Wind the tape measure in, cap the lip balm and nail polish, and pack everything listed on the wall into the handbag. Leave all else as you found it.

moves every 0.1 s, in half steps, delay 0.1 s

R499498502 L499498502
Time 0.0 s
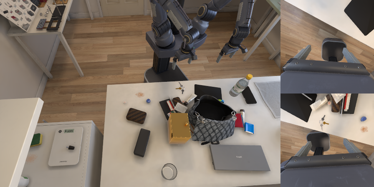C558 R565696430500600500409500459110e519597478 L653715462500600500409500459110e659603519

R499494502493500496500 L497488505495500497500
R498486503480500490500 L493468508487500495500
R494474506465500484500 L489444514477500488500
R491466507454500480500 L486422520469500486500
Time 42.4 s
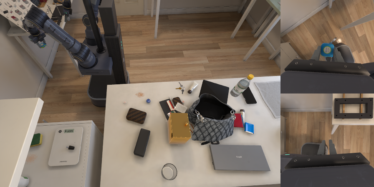C558 R324713587458590493484500599011e421630595 L288724517483598511554500584041e350628466

R500454500e500458500 L501454498e500456500
R500456500e500458500 L501456498e500458500
R503458499e500458500 L501458498e500458500
R503458499e500456500 L503458499e499458502
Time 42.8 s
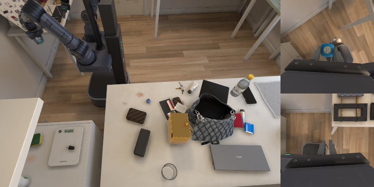C558 R324704587458590493484500599011e421621595 L287715517483598511554500584041e350619466

R501456498e500456500 L503456499e500456500
R501456498e500456500 L502454501e500458500
R503456499e500458500 L500454500e500458500
R502454501e500458500 L501454498e500456500
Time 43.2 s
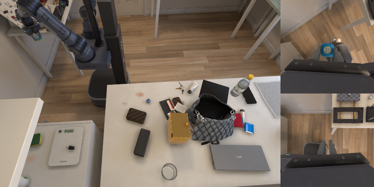C558 R324695586458590493484500599011e421612595 L287706517483598511554500584041e350610466

R502458501e500456500 L503458499e499456502
R501464498e496454500 L503464499e496458502
R501470498e493456500 L503470499e493462503
R501476498e496468502 L501476498e495472501
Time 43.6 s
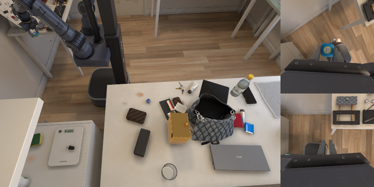C558 R324687587458590493484500599011e420603595 L287698517483598511554500584041e350601466

R503484499e500484500 L501484498e497484501
Re503494499
hold
hold
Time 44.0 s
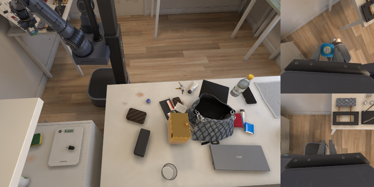C558 R324685587458590493484500599011e420600595 L287696517483598511554500584041e349599466

L502496501
B496500500
B490499501
B482499501
B475498501
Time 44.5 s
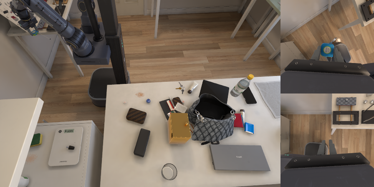C558 R327685587458590493484500599011e424600596 L291696517483598511553500585041e354599466

B468498502
B463497503
B456497503
B450497502
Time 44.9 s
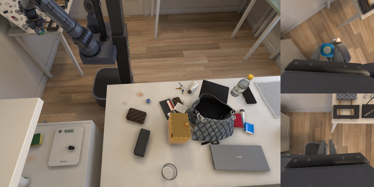C558 R342685587458590493483500599011e439600597 L306696517483598511553500585041e369599467

B445497503
B441496504
B437495504
B433495504
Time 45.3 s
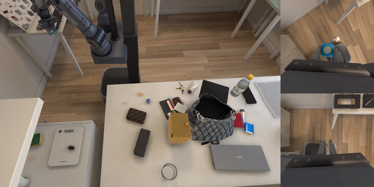C558 R366685588458590493482500598011e463600599 L331696518482598511552500585041e394599468

B430495504
B427495504
B425495504
B424495504
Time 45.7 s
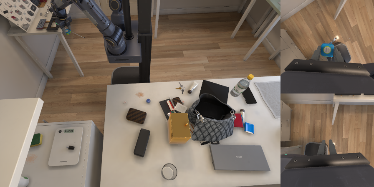C558 R396685589458590492481500598011e492600601 L361696519482598511551500586041e425599470

B425494505
R500498500 B426494505
B426495504
B428495504
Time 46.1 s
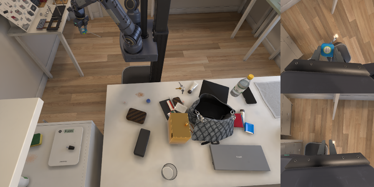C558 R427684592458590491480500598011e522600605 L393695521482598511550500587041e457599473

B431495504
B432495504
B437496503
B441496504
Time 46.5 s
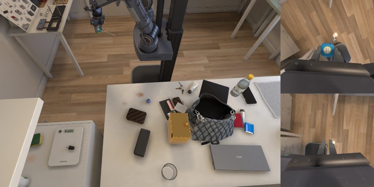C558 R454684594458590491479500598011e550600608 L422695522482598510549500587041e486599475

B447496503
B451497503
B457497502
B464498502
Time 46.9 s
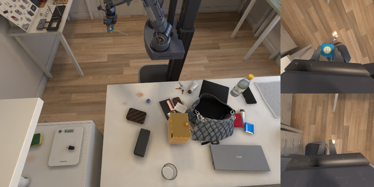C558 R475684595458590491478500598011e570600610 L443695524482598510548500588041e507599477

B471498502
B477498502
B484499501
B491499500
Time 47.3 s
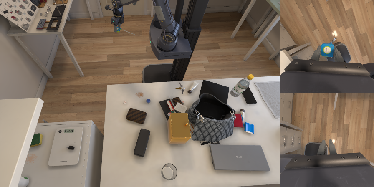C558 R484684596458590490478500597011e580600612 L453695524482598510548500588041e518599478

hold
hold
hold
hold
